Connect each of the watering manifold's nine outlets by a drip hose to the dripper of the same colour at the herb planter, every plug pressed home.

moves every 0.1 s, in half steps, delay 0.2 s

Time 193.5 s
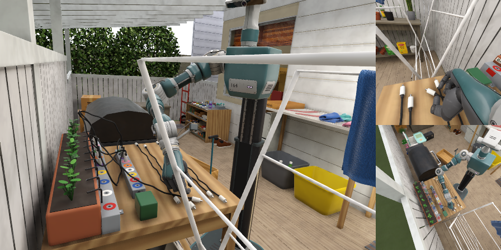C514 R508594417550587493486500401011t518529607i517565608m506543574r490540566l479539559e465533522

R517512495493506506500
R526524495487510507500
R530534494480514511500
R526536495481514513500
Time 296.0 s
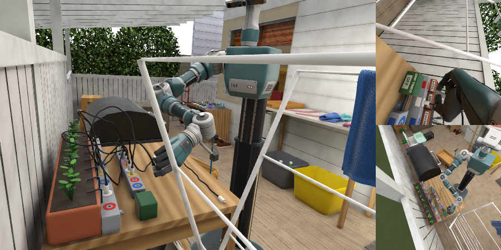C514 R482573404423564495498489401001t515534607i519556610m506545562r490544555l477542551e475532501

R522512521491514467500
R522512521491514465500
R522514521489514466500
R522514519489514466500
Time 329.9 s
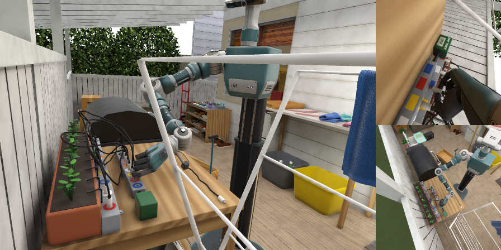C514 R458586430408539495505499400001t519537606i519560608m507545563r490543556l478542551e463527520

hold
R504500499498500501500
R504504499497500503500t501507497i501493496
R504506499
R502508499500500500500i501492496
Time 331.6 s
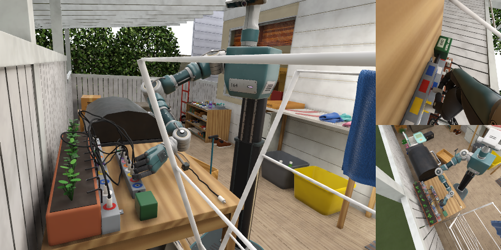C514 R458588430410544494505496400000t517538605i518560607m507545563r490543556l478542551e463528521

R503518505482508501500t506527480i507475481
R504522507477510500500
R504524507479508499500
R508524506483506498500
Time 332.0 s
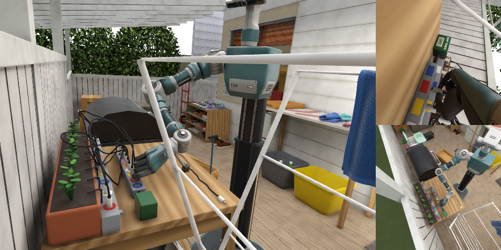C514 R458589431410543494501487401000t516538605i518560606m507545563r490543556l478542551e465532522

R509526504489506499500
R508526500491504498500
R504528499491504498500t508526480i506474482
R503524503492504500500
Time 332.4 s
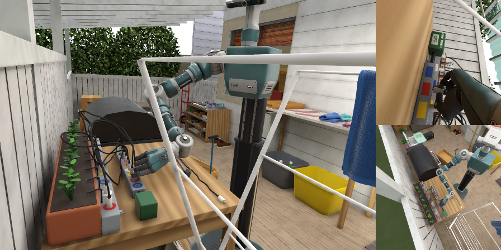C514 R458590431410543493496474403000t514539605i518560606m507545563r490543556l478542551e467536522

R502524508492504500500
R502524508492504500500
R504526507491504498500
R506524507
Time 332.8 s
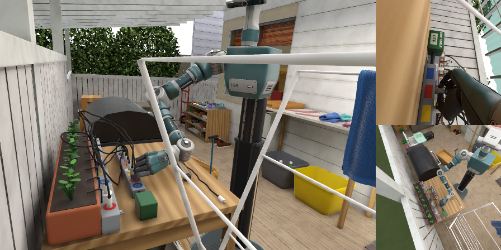C514 R458591430410542492493466406000t511540604i518561606m507545563r490543556l478542551e469538522

hold
hold
hold
Ri506473481
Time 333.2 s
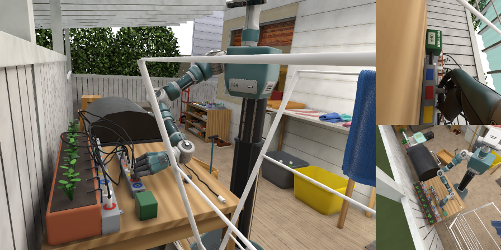C514 R458591430410543491491462408000t510541604i518561606m507545563r490543556l478542551e469539522

hold
hold
hold
hold
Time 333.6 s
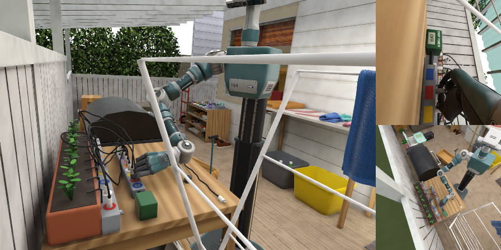C514 R458591430410543491491463408000t510541604i518561606m507545563r490543556l478542551e469539522

hold
hold
R505508503513496503500t511523483i505474483e493488496
R503494497522492505500t509512492i503484491m500499504r500500502l500499501
R503492497526488506500t507497501i500498499m500498508r500498506l501498506
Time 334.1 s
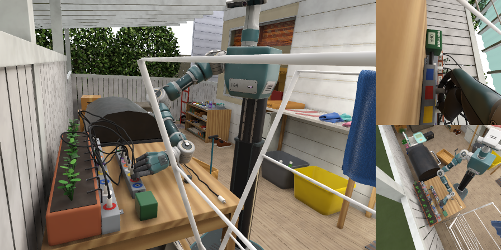C514 R458591430410543492491463407000t510541604i518561606m507545563r490543556l478542551e469538521

R506494498529488507500t505490502i498505501m500499507r500498509l501497506
R513496501527488507500t505490502i498506501m500500506r500498507l501499507
R521492501522490507500t505491502i499506501m499501505r500499504
R537484499513494503500t502497501i500502501l500500502
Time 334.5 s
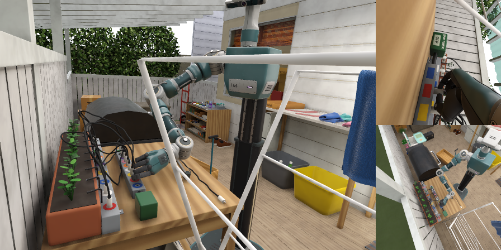C514 R458590430409541493500482402004t516533606i518562607m507543570r490541563l479539556e466533521

R550472493506500498500l500500501
R554452492498506492500t499502499i500499500e503492481
R546434494492510484500e496484486
R534430497486514477500e493484496
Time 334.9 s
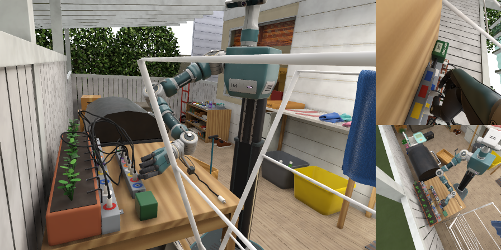C514 R466586429409541494502490401012t519528607i518566608m506544574r490540566l479539559e466532518

R528436497483516474500i500499500
R528446495484518471500
R531454492484518471500
R538464488484516471500
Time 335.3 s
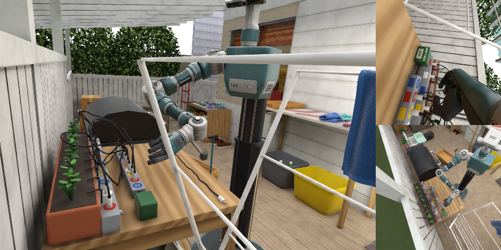C514 R473573429417556497490480402010t518529606i518565608m506544574r490540566l479539560e465530517

R542472485482516472500
R543482483482518472500e519514476
R542490481484518471500
R542496481484518471500
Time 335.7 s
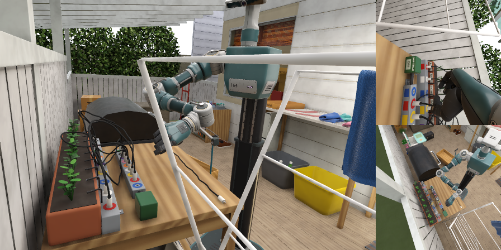C514 R481566426431572499473473408010t518529606i518565608m506544574r490540566l479539560e469532513

R543502483484516471500
R544506486484516471500
R544510488482516472500
R543512491482518472500
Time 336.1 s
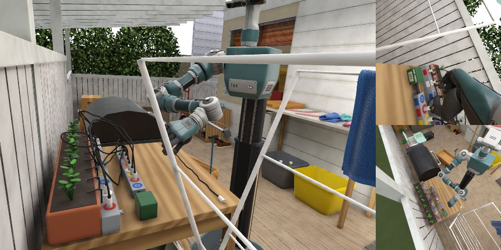C514 R491567422448586497456470415010t518529606i518565608m506544574r490540566l479539560e474538509

R542516493484518471500e526526495
R542518495484516471500
R543520497484516471500
R544522501482516472500
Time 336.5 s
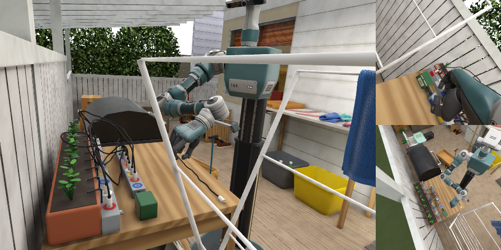C514 R500570420467594491439472426010t518529606i518565608m506544574r490540566l479539560e480544508

R544524501482518472500
R544526503484518471500
R544528503484516471500
R543530505484516471500e527530524
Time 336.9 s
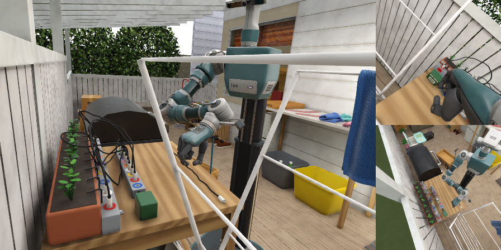C514 R509575419486597482425478437010t518529606i518565608m506544574r490540566l479539560e487552511

R545532507482516472500e529530525
R548534508482516472500e534534526
R552538509484516471500e537536530
R554540509485516475500e538532527
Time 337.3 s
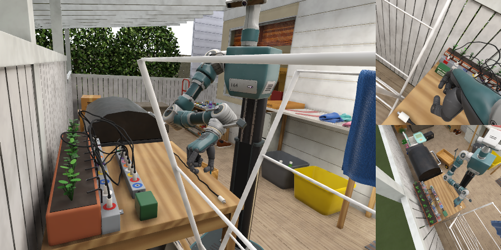C514 R519582420505596471415488449010t518529606i518565608m506544574r490540566l479539560e494559516

R554542511488512478500
R552538509493506487500
R541530506
R526518504
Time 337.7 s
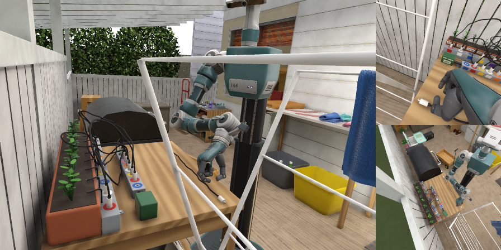C514 R530590422518590461409500458010t518529606i518565608m506544574r490540566l479539560e502565521

hold
hold
hold
hold
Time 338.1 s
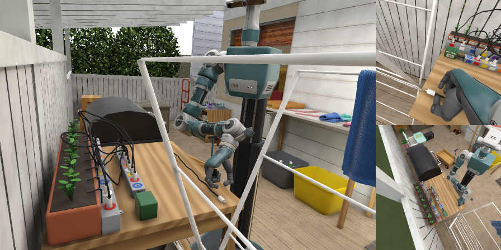C514 R535593422518590460409500458010t518529606i518565608m506544574r490540566l479539560e504566521

R502508491
R502520483
R503534479500498500500
R503540481
R505536488502498499500e504498493
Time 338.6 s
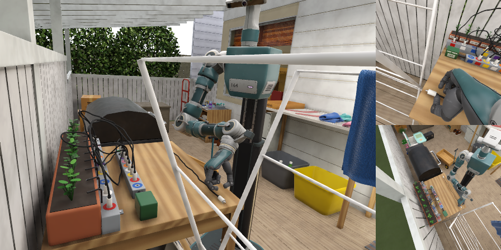C514 R534596420518590460409500458010t518529606i518565608m506544574r490540566l479539560e505566520

R505526497e501498496
R504514499
hold
hold
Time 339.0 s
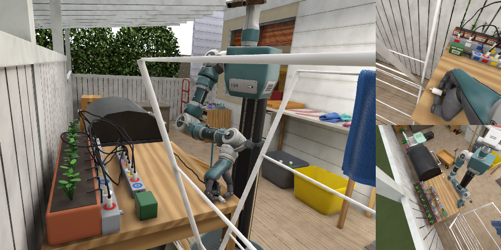C514 R535603417519590461410500457010t518529606i518565608m506544574r490540566l479539560e506566519

Rt500501500i500498500
Rt499504500i500495500
hold
Rt500504500i501495500
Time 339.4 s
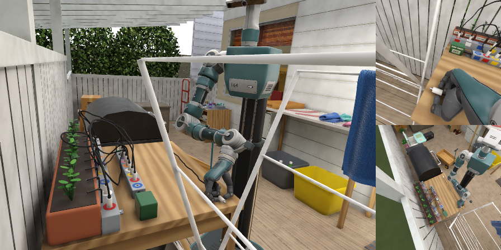C514 R535603417519590461410500457009t518530606i518565608m506544574r490540566l479539560e506566519

Ri500495500
hold
Rt500499499i500498499
Rt500505497i501494497m500500498r500500498l500500498
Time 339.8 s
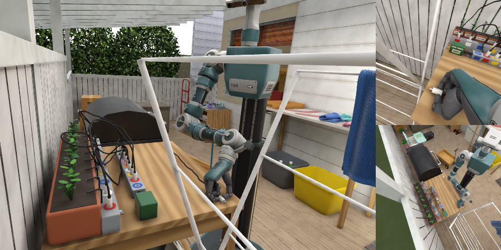C514 R535603417519590461410500457003t518534606i518560608m506544574r490540566l479539560e506566519

Rt501510494i502490494m501500497r500500497l501500497
Rt501512494i502489494
Rt501512494i502488494m500500497r500500497l501501497
Rt501508497i502491497m500500497r500500497
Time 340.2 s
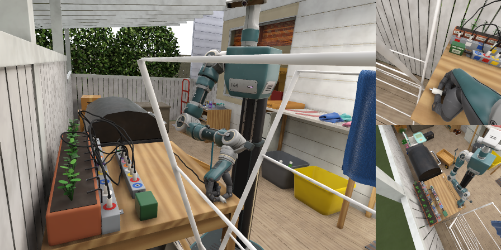C514 R535603417519590461410500457001t518535605i518558607m506544572r490540564l479539557e506566519

Rt501509496i502490496m500500497l501500498
Rt501510495i502489495m500500497r500500497l500500498
Rt501512494i502488493m500500497l500500498
R502498499m500500497r500501497l500500498
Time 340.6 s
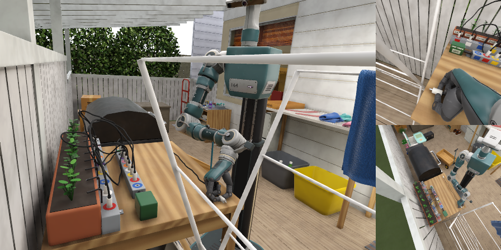C514 R535603418519590461410500457001t518535605i519558607m507544568r490540561l479540555e506566519

R502478499m500500497l500501498
R500450500501498504500t501510495i501489494m500500497r500501498
R495426497505492513500t501506497i500493497m500501498r500501498e480482472
R487416497512484522500t501504498i500495498m500501498l500501499e470470458
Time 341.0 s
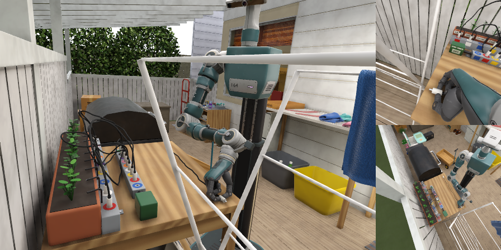C514 R535600418519590461410500457001t517535606i520558607m507544565r490541558l479540552e505565519

R472424495515480527500t501505497i501494497m500501499r500501499e462464458
R458440497516480529500t501505498i501495497r500502499l500501499
R450454497516480531500
R448460497516480529500
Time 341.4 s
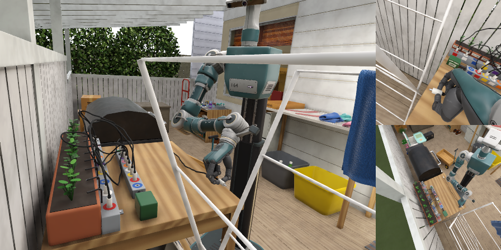C514 R530584417508595471416490446002t518534606i518558608m507545563r490542556l478541551e498559511

R449466495516482529500
R449472495516482529500
R449476495516480529500
R450476497516480529500e458458488
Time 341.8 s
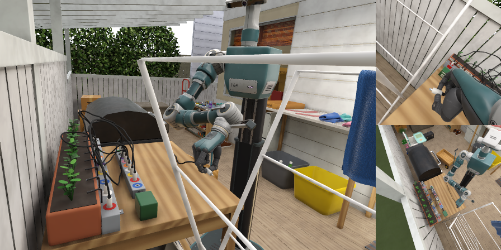C514 R518576417490598482428480434002t518534606i519558608m507545562r490543556l478542551e490551507

R451476496516480529500
R451478496516482529500
R453478496516482529500
R453478496516480529500
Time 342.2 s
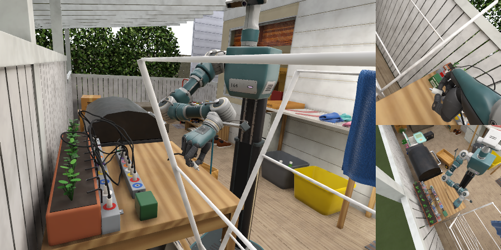C514 R506571416471595491443475422002t518534606i519558608m507545562r490543556l478542551e481543505

R453480494516480529500
R451482496516480529500
R451484496516480529500
R450486497516480529500e469460506
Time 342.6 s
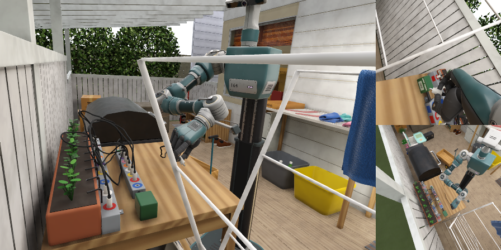C514 R494567415453588496460475412002t518534606i519558608m507545562r490543556l478542551e475535505

R448488497515480527500
R446490498515482527500
R446494498516482529500
R444496498514480529500
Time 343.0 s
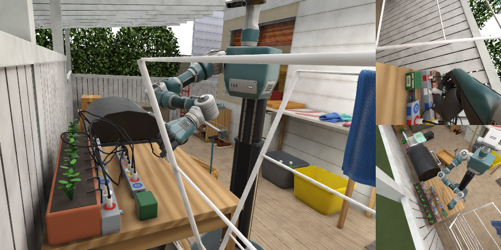C514 R482564415436577498478479405002t518534606i519558608m507545562r490543556l478542551e469528507

R442500499514480529500
R436508500516480529500
R432512499516480529500e478472520
R428516502515480527500
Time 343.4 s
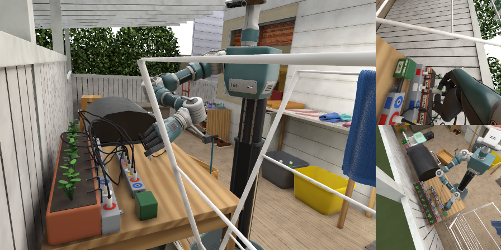C514 R469563414421561496495487401002t518534606i519558608m507545562r490543556l478542551e464523511

R427518505512484524500
R426524511511488518500
R439522512505492511500
R454518512
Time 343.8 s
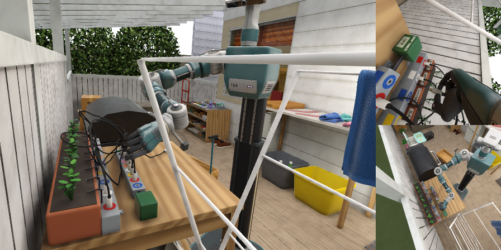C514 R452566415412546491509498400002t518534606i519558608m507545562r490543556l478542551e460519517

R477512508
R493504504
hold
R504498501
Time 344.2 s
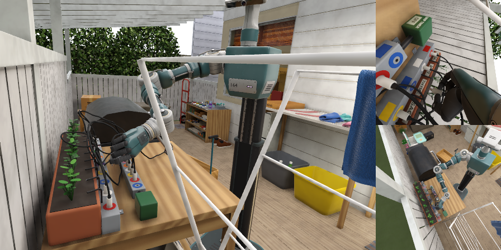C514 R443570416411544490512500401002t518534606i519558608m507545562r490543556l478542551e459520520

hold
hold
R504512499
R504526499e506508490
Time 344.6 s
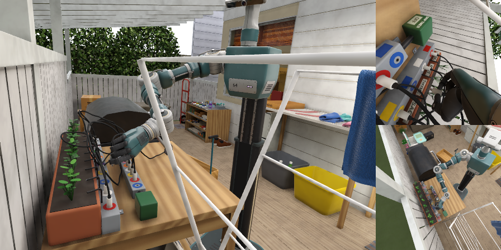C514 R443570417411544490512500401002t518534606i519558608m507545562r490543556l478542551e459520520

R503540497
R499544496
R489542497
R477528498
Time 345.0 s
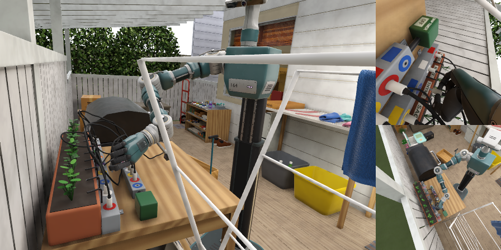C514 R443577416411544490511500401002t518534606i519558608m507545562r490543556l478542551e461523518

R472512497
R479504497499500498500
R489500499t500506497i501493497
hold
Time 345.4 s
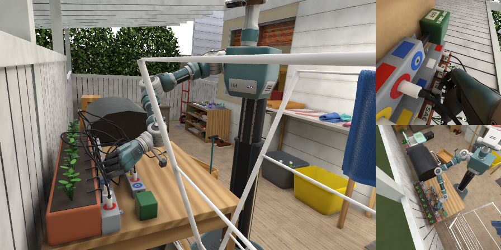C514 R438582415411544490512500401002t518534606i519558608m507545562r490543556l478542551e462524518

hold
hold
R501500498497500503500t501508497i502492496
R501504498495500505500i502491496
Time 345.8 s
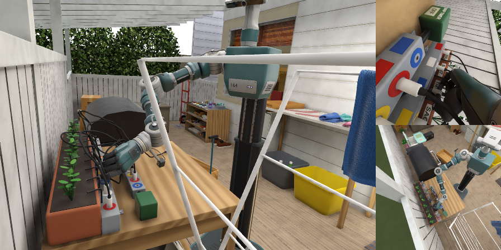C514 R437582415411545490511500401002t518534606i518558608m507545562r490543556l478542551e462524518

R504508499
R504508499
R500506500
R501508502t501510496i501490495
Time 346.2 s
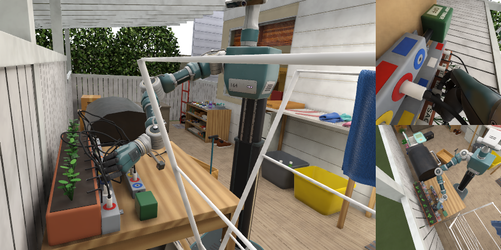C514 R437583415410542489511498401002t517534606i519557608m507545562r490543556l478542551e463526518

R503510503t501512494i501489493
R505510505t502514493i502487492
R503510505t503515492i503485491
R502510506499500498500t504517491i504484490
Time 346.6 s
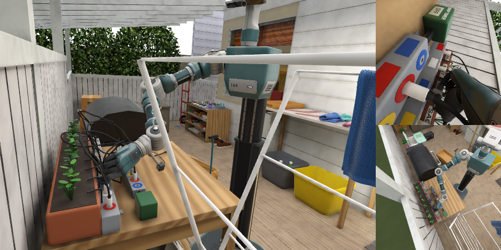C514 R437583415410542488512497401001t516535606i518557608m507545562r490543556l478542551e463527518

R499510504t504518490i504482489
R501510504500500500500
R501510504
hold
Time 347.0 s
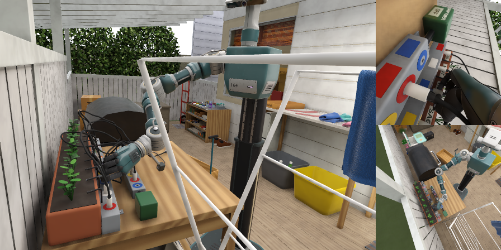C514 R437584415410543488512496401001t516535606i518557608m507545562r490543556l478542551e463527518

R501510504500502500500t505521487i505480486
R501516504491504498500t506528480i507474479
R500520506481504499500t506529479i507473478e508520506
R500522508477504498500
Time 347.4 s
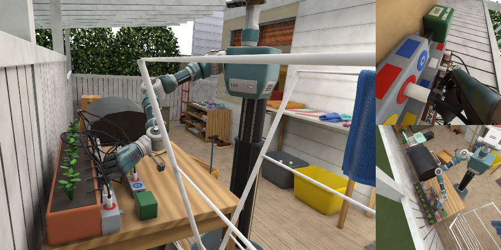C514 R437584415410542488510494401001t516535606i518557608m507545562r490543556l478542551e464528518

R502526508479504497500
R503526505485504498500
R507526502489502497500
R506528500489502499500
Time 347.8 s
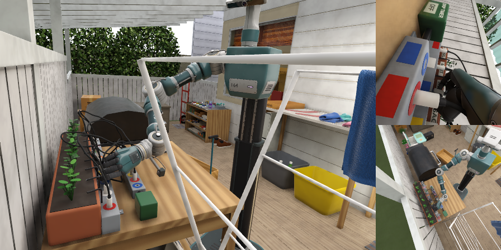C514 R437585416410541484507478403000t513537605i518558608m507545562r490543556l478542551e465532520

R502528499489502499500
R501530502491502498500
R499530504491502498500
R502524506489502499500
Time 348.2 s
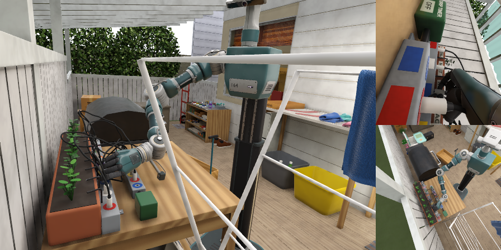C514 R437587415411541482506470405000t510538604i518558607m507545562r490543556l478542551e467534520

R502526508491502498500
R503526505496502499500
R503526505
hold
